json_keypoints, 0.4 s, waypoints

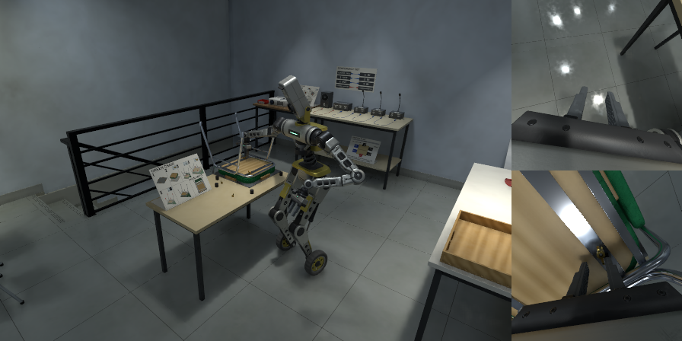R 29 -729 711, 0 0 -100, -14 -99 0, 30. L 329 268 720, 52 -7 -85, -14 -99 0, 34. Base. Camera 1430 1508 1720, -51 -76 -40, -83 56 0
{"right": {"points": [29.7, -728.8, 830.7, 33.0, -703.9, 710.7, 26.0, -753.5, 710.7]}, "left": {"points": [266.7, 276.9, 822.2, 325.6, 241.5, 720.2, 333.0, 294.7, 720.2]}, "base": [0.0, 0.0, 0.000]}

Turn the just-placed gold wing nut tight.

{"right": {"points": [37.0, -709.3, 830.7, 38.7, -684.0, 710.8, 35.8, -733.8, 710.6]}, "left": {"points": [266.7, 277.1, 822.1, 325.6, 241.6, 720.1, 333.0, 294.9, 720.1]}, "base": [0.1, 0.0, 0.000]}
